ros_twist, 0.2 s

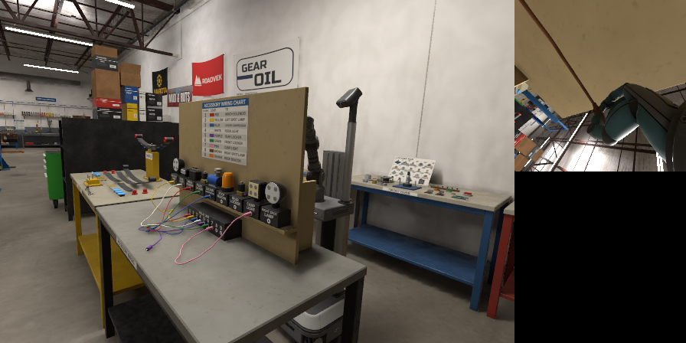R 531 47 1431, -3 -99 10, 100 -3 0, 3, tips 16 28 90, 15 49 92, 5 38 52. Base. Camera 1426 1156 1383, -60 -78 -15, -80 60 4

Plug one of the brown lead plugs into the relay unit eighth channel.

twist: {linear: {x: -0.087, y: -0.055, z: 0.213}, angular: {x: -0.46, y: 0.00, z: 0.01}}
gripper: {position: 0.000}
thumb: {thumb_x: 0.001, thumb_y: 0.004, thumb_z: -0.005}
index: {index_x: 0.001, index_y: 0.000, index_z: 0.004}
middle: {middle_x: 0.000, middle_y: 0.000, middle_z: 0.000}
cmd_vel: {linear: {x: 0.000, y: 0.000}, angular: {z: 0.00}}
